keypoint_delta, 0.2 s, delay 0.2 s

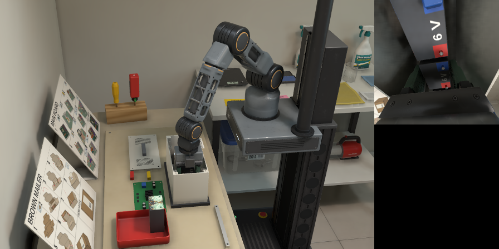R 20 1011 1319, 0 100 0, 99 0 14, 55. Base. Camera 1920, 1 52 85, 100 -2 0

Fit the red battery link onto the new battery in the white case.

R501478502499500499499500499
